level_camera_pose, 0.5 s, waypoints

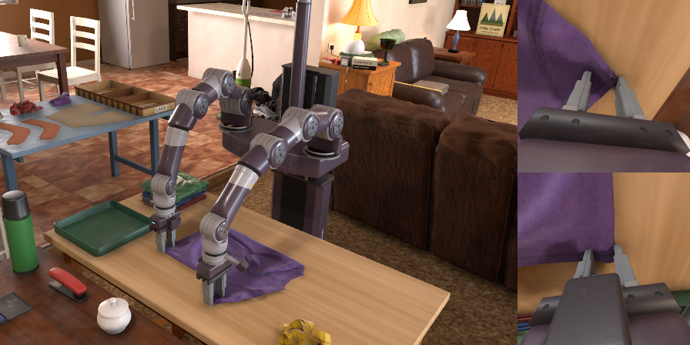R -266 897 1401, 0 100 0, -59 0 -81, 33. L -85 895 1147, 0 100 0, -60 0 -80, 40. Base. Camera 1711, 2 40 91, 100 -5 0
R434724600500600500441500419033 L479724537500600500440500420040 B500500500

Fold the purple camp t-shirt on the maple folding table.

R434725600 L479725537
